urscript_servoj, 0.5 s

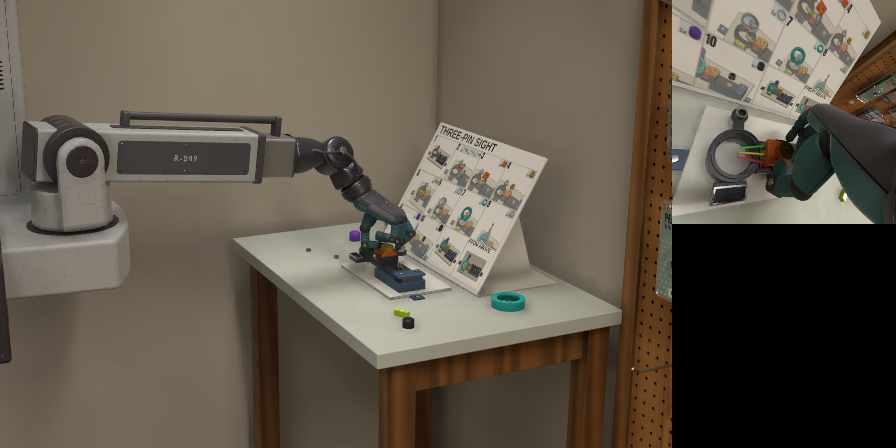R joints -10 83 51 -24 -54 43, 675 66 59, -1 0 -100, 92 -40 -1, 14, tips 17 24 104, 17 71 106, 7 36 87, -9 31 78, -18 32 70. Torso joints 704. Base. Camera -84 -1946 733, 30 91 -28, 95 -31 0
servoj([-0.1809, 1.4493, 0.051, -0.4228, -0.9403, 0.7523])
rq_move(216)
set_thumb([0.017, 0.024, 0.104])
set_index([0.017, 0.071, 0.106])
set_middle([0.007, 0.036, 0.087])
set_ring([-0.009, 0.031, 0.078])
set_little([-0.018, 0.032, 0.070])
set_torso([0.704])
set_base([0.000, 0.000, 0.0000])

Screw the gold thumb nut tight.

servoj([-0.0723, 1.4460, 0.043, 0.0232, -0.8034, -0.0225])
rq_move(218)
set_index([0.016, 0.071, 0.105])
set_ring([-0.009, 0.031, 0.077])
set_little([-0.018, 0.033, 0.070])
set_base([0.000, 0.000, -0.0004])
